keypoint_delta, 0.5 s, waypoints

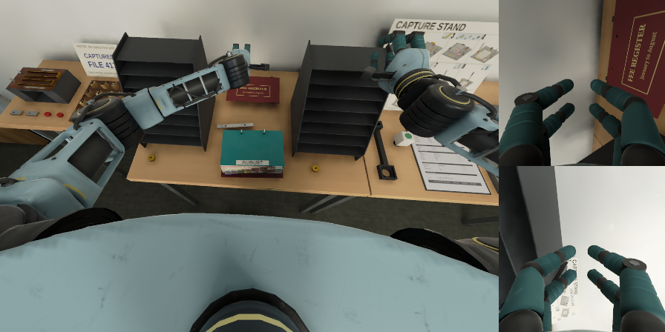R 329 279 421, 6 17 98, 2 -99 17, 14, tips 19 -15 131, 19 15 131, -19 15 131, -19 -15 131. L -25 429 588, 6 50 87, -4 87 -50, 20, tips 19 18 131, 19 -18 131, -19 -18 131, -19 18 131. Base. Head 4 67. Camera 614, 0 92 39, 100 0 0

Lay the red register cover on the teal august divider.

R500500501500505499500496500m500500500r500500500 L535607461498545454499550476t500500500i500500500m500500500r500501500 B500500500
